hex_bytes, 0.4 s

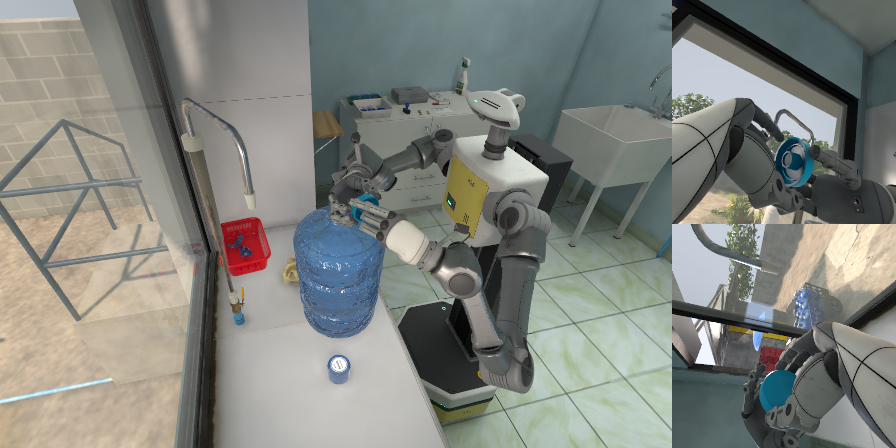R 50 438 631, 36 -22 -91, -83 37 -42, 52, tips 12 11 134, 26 77 136, 6 81 136, -12 75 131. L 60 443 615, -68 8 73, 53 74 41, 51, tips 11 -4 134, 16 -95 136, 7 -47 72, -11 -44 65. Camera 1044, 0 61 79, 100 0 0

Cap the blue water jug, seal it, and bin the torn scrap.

800800800800800800A307F37FF7FE8008008008008008008008008008008008008008008006947FB8248007FF7C080180080584880180382F
